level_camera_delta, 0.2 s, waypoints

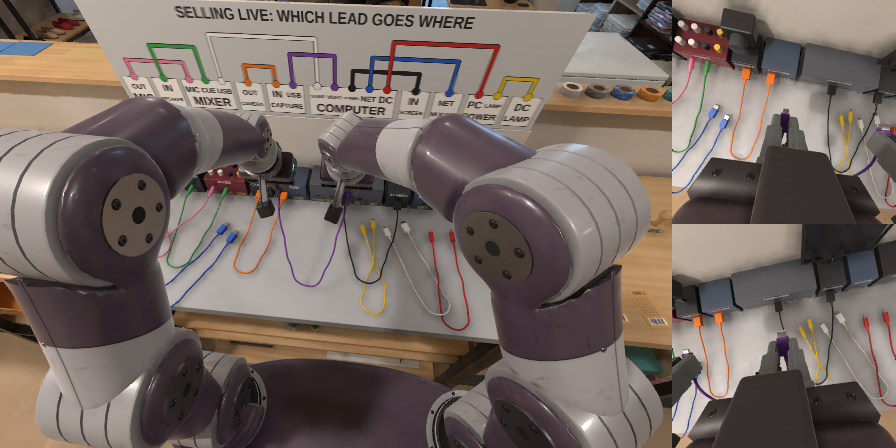R 26 458 457, 5 88 48, 99 0 -10, 16. L -120 459 473, 5 88 48, 99 0 -11, 12. Base. Camera 649, 0 79 62, 100 0 0

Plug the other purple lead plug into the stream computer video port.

R503546519494500501484 L503547523494500501488 B500500500
